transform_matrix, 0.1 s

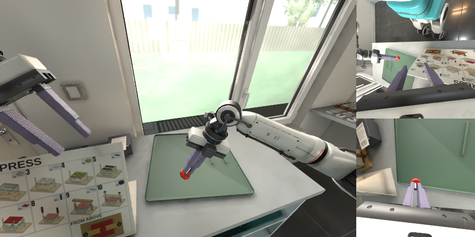R 466 -27 130, 1 38 -92, -4 -92 -38, 10. L 372 256 340, 0 -45 -89, -46 79 -40, 58. Base. Camera 160 3 527, 86 3 -51, 3 -100 0
right matrix: 0.999 -0.042 0.007 0.466 -0.041 -0.924 0.380 -0.027 -0.010 -0.380 -0.925 0.130; gripper: 0.010
left matrix: -0.889 -0.457 0.001 0.372 -0.408 0.792 -0.454 0.256 0.206 -0.404 -0.891 0.340; gripper: 0.058
base: 0.000 0.000 0.000

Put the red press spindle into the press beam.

right matrix: 0.995 -0.099 -0.001 0.459 -0.084 -0.855 0.512 -0.027 -0.051 -0.509 -0.859 0.159; gripper: 0.008
left matrix: -0.864 -0.504 -0.001 0.376 -0.408 0.700 -0.586 0.226 0.296 -0.506 -0.810 0.344
